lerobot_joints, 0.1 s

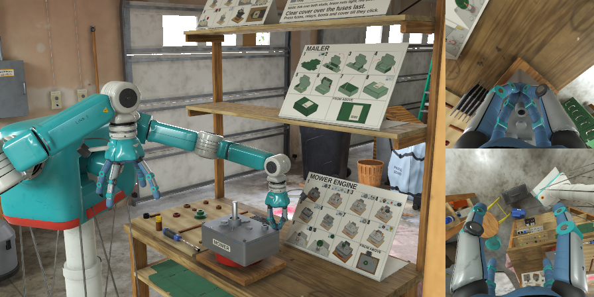R joints 73 75 -39 111 107 -113 -33, 388 -326 443, 0 1 -100, 0 100 1, 126, tips 0 -73 123, 72 0 123, 0 72 123, -72 0 123. L joints 69 30 -59 43 73 -84 168, 610 268 159, 1 0 -100, 82 -57 0, 5, tips 0 9 123, 8 0 124, 0 -10 124, -10 0 123. Torso joints 639. Base. Camera 906 -1187 751, -31 93 -21, 95 32 -2
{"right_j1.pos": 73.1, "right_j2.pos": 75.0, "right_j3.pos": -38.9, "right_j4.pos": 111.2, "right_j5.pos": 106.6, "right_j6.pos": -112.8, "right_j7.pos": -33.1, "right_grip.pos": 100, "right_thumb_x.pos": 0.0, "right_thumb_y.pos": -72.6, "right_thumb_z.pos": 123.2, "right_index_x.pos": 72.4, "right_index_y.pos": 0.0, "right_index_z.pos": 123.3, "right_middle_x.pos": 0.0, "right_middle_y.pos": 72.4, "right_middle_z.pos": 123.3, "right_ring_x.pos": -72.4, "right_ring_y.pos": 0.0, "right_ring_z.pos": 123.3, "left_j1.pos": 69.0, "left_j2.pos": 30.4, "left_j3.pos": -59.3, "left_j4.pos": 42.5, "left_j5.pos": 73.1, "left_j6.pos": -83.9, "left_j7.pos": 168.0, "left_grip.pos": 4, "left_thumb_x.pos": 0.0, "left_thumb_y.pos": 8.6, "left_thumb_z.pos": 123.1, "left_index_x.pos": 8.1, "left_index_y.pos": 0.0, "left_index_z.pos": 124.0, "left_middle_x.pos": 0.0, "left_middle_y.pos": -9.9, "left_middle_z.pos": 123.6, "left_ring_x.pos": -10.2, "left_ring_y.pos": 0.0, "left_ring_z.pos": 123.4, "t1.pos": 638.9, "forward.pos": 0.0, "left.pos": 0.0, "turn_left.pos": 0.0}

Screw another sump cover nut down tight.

{"right_j1.pos": 73.1, "right_j2.pos": 74.9, "right_j3.pos": -39.0, "right_j4.pos": 111.0, "right_j5.pos": 106.5, "right_j6.pos": -112.9, "right_j7.pos": -33.1, "right_grip.pos": 100, "right_thumb_x.pos": 0.0, "right_thumb_y.pos": -72.5, "right_thumb_z.pos": 123.2, "right_index_x.pos": 72.3, "right_index_y.pos": 0.0, "right_index_z.pos": 123.3, "right_middle_x.pos": 0.0, "right_middle_y.pos": 72.3, "right_middle_z.pos": 123.3, "right_ring_x.pos": -72.3, "right_ring_y.pos": 0.0, "right_ring_z.pos": 123.3, "left_j1.pos": 69.0, "left_j2.pos": 30.2, "left_j3.pos": -59.4, "left_j4.pos": 42.0, "left_j5.pos": 73.2, "left_j6.pos": -83.7, "left_j7.pos": 161.1, "left_grip.pos": 0, "left_thumb_x.pos": 0.0, "left_thumb_y.pos": 1.6, "left_thumb_z.pos": 120.1, "left_index_x.pos": -0.4, "left_index_y.pos": 0.0, "left_index_z.pos": 118.6, "left_middle_x.pos": 0.0, "left_middle_y.pos": 1.2, "left_middle_z.pos": 118.0, "left_ring_x.pos": -1.3, "left_ring_y.pos": 0.0, "left_ring_z.pos": 118.2, "t1.pos": 638.8, "forward.pos": 0.0, "left.pos": 0.2, "turn_left.pos": 0.0}
